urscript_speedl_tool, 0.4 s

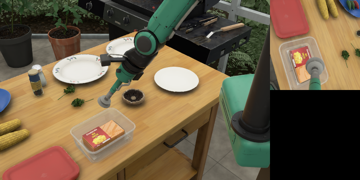R -99 555 677, -50 85 14, -39 -37 85, 40. Camera 733, 0 60 80, 100 0 0

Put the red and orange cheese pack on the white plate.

speedl(in_tool([-0.033, -0.030, 0.072, 0.00, 0.00, 0.00]), a=5)
rq_move(0)
